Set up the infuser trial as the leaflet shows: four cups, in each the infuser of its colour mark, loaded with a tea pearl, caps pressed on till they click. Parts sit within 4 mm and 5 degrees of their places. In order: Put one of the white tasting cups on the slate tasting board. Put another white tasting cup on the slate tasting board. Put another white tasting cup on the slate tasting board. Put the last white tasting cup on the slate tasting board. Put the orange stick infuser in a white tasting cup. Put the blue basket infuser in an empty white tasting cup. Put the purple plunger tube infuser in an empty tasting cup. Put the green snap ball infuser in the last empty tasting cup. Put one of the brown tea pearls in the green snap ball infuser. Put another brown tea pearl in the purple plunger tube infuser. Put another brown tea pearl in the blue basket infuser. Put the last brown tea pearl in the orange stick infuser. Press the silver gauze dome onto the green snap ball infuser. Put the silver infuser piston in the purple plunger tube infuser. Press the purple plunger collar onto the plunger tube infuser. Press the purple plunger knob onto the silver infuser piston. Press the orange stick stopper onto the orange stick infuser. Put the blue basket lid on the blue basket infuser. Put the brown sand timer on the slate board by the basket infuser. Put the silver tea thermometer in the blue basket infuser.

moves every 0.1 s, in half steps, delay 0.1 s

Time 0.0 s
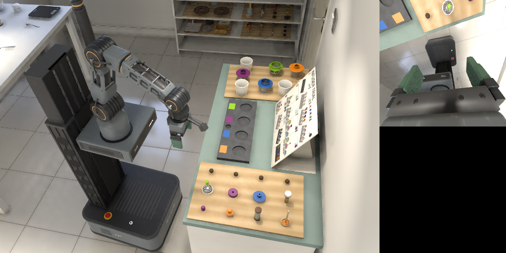C547 R478749466500600501467501406094e410676510

hold
B500500502
B500500507
B500500514
B500500521
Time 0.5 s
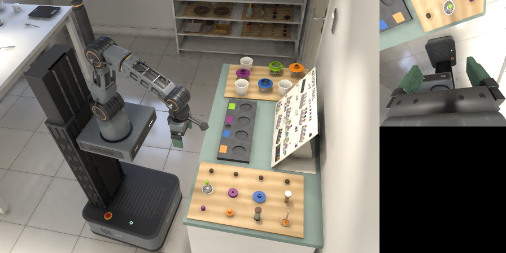C547 R479749468500600501468501405094e410676510

B500500527
B500500534
B500500540
R501500503 B500500545
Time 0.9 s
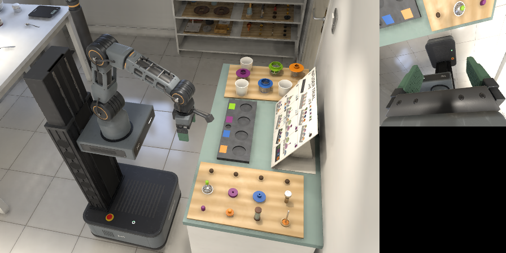C547 R483749475500600501475501403094e411676513

B500500550
B500500556
B500500561
B500500566
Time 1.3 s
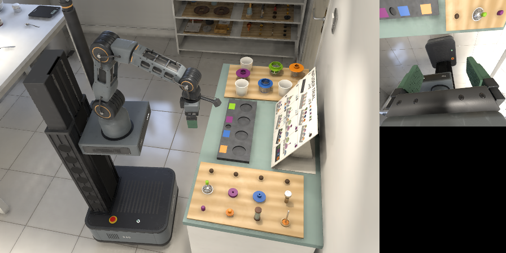C547 R489749492500600501490501401094e413676518

B500500570
B500500573
B500500576
B500500579
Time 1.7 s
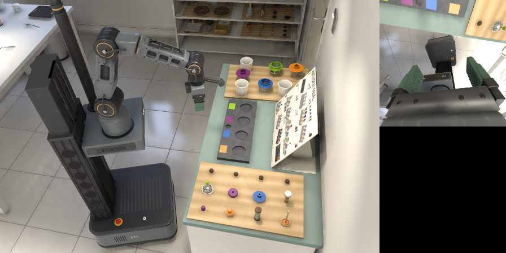C547 R494749519500600501514501401094e414676525

B500500581
B500500583
B500500584
R499500502 B500500585
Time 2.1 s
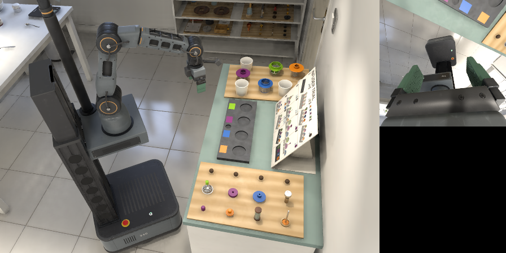C547 R493749547500600501538501407094e413676534

B500500584
B500500584
B500500583
B500500581
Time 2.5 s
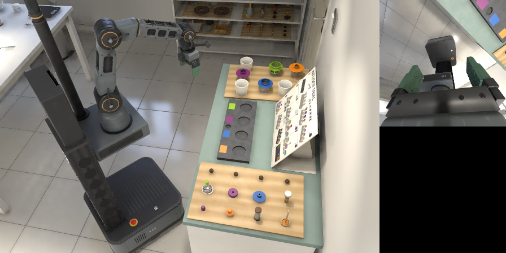C547 R483749576500600500560501420094e410676542

B500500579
B500500576
B500500574
B500500570
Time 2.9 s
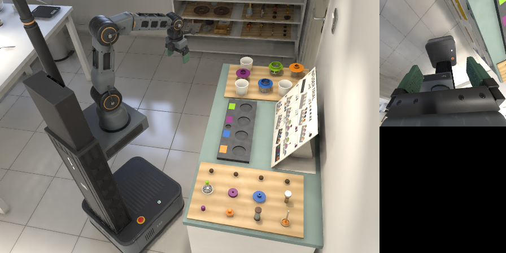C547 R468749599499600500577501437094e405676549

B500500565
R503500499 B500500560
B500500555
B500500549
